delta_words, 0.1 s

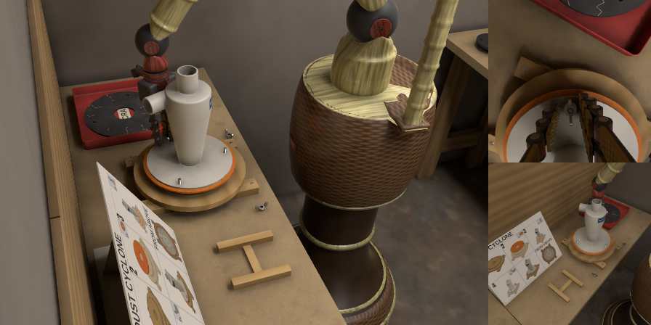R -178 895 1142, 5 100 -5, 65 0 76, 28. Camera 992, 3 65 76, 100 -5 0

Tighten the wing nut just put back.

R up 15 near 1 tipnear 1 tipright 1
